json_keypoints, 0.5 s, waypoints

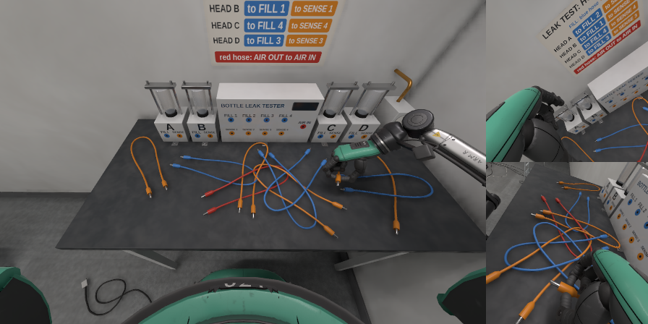R 384 -280 921, -28 9 -96, 33 94 -1, 2, tips 18 34 106, 19 57 107, 7 46 62, -10 43 56, -22 42 51. L 416 117 1367, 0 0 -100, -100 0 0, 72, tips 15 12 123, 15 -106 124, 6 -44 74, -10 -40 66, -22 -39 60. Base. Head 0 47. Camera 111 0 1348, 63 0 -78, 0 -100 0
{"right": {"points": [417.8, -290.7, 1035.7, 380.3, -290.7, 921.2, 387.5, -270.1, 920.9], "thumb": [17.6, 34.5, 105.9], "index": [18.6, 57.0, 107.0], "middle": [6.6, 45.7, 62.1], "ring": [-10.3, 43.0, 55.8], "little": [-22.1, 41.8, 50.8]}, "left": {"points": [416.2, 116.9, 1486.9, 369.8, 116.6, 1367.0, 461.9, 116.7, 1366.8], "thumb": [15.1, 12.3, 123.0], "index": [15.2, -105.6, 123.7], "middle": [6.4, -43.9, 74.4], "ring": [-9.7, -40.1, 66.3], "little": [-21.6, -38.6, 59.7]}, "base": [0.0, 0.0, 0.000], "head": [0.001, 0.821]}

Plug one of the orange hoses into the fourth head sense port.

{"right": {"points": [379.2, -349.0, 1027.5, 340.6, -334.7, 914.3, 354.9, -320.8, 912.9], "thumb": [18.6, 51.3, 95.9], "index": [22.0, 41.1, 97.2], "middle": [6.7, 45.7, 61.4], "ring": [-9.8, 43.6, 55.4], "little": [-22.2, 41.7, 50.9]}, "left": {"points": [414.8, 116.4, 1487.6, 368.6, 116.2, 1367.7, 460.6, 116.3, 1367.6], "thumb": [15.0, 12.0, 123.1], "index": [15.4, -105.7, 124.0], "middle": [6.5, -43.9, 74.3], "ring": [-9.7, -40.1, 66.8], "little": [-21.4, -38.6, 59.9]}, "base": [-0.1, -0.1, 0.000]}
